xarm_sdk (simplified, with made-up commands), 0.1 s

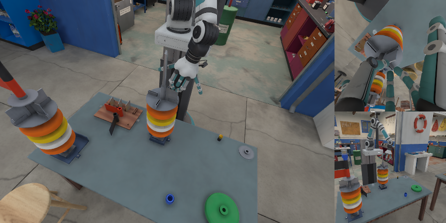R 455 140 465, 5 -27 -96, 100 -1 6, 18, tips 0 -17 146, 110 -36 131, 10 14 147, -10 14 147, -108 -35 133. Base. Camera 1009 274 913, -65 -19 -74, -37 93 8
arm.set_servo_cartesian([454.5, 140.4, 465.4, 176.4, 15.3, 88.2])
arm.set_gripper_position(97)
arm.move_thumb(0.0, -16.9, 146.5)
arm.move_index(110.4, -36.2, 131.3)
arm.move_middle(10.0, 13.5, 147.0)
arm.move_ring(-10.4, 14.0, 147.3)
arm.move_little(-108.3, -35.3, 133.4)
base.move(0.0, 0.0, 0.0)

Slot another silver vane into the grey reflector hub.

arm.set_servo_cartesian([454.3, 140.4, 467.1, 176.5, 15.4, 88.2])
arm.set_gripper_position(99)
arm.move_thumb(0.0, -17.1, 146.5)
arm.move_index(112.7, -36.9, 128.9)
arm.move_middle(9.6, 13.0, 147.2)
arm.move_ring(-10.4, 14.0, 146.2)
arm.move_little(-112.1, -36.2, 130.0)
base.move(-0.1, 0.1, 0.0)
